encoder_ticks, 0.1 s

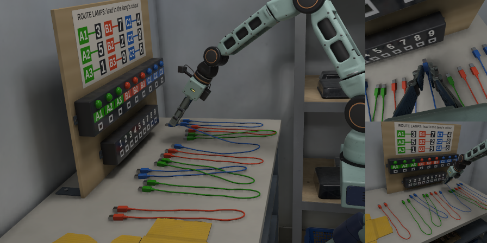R joints 29 26 17 101 4 20 -19, 664 -125 88, 58 0 -81, 1 -100 0, 14. Torso joints 256. Base. Camera 145 1249 570, 32 -89 -32, -95 -31 -7
2373,2341,2247,3194,2090,2277,1836,14,256,0,0,2048

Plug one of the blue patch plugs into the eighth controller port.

2374,2387,2258,3123,2085,2303,1813,0,256,0,0,2048
